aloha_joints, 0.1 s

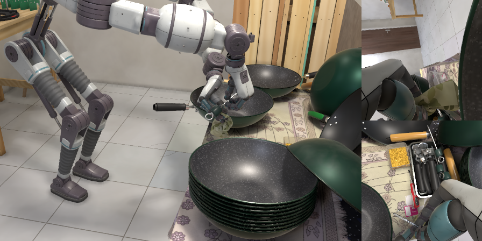R joints 113 29 -95 57 -85 73 -126, 887 -160 771, -52 38 -76, 72 -28 -63, 0, tips 21 48 153, 29 66 154, 5 70 155. L joints 103 19 -106 72 0 9 4, 866 -166 692, 77 -40 -50, 46 89 0, 0, tips 18 -46 154, 26 -62 154, 6 -60 154. Torso joints 374. Base. Camera 1251 -1411 1347, -36 81 -46, 91 42 2
[1.799, 0.336, -1.847, 1.263, -0.003, 0.163, 0.064, 0.00, 0.018, -0.046, 0.154, 0.026, -0.062, 0.154, 0.006, -0.060, 0.154, 1.964, 0.499, -1.656, 0.996, -1.484, 1.283, -2.194, 0.00, 0.021, 0.048, 0.153, 0.029, 0.066, 0.154, 0.005, 0.070, 0.155, 0.374, 0.000, 0.000, 0.000]

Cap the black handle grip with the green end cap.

[1.798, 0.336, -1.845, 1.263, -0.002, 0.163, 0.064, 0.00, 0.024, -0.074, 0.144, 0.029, -0.045, 0.147, 0.007, -0.053, 0.150, 1.964, 0.504, -1.656, 0.999, -1.485, 1.285, -2.195, 0.00, 0.026, 0.071, 0.144, 0.029, 0.053, 0.149, 0.006, 0.058, 0.149, 0.374, 0.000, 0.000, 0.000]
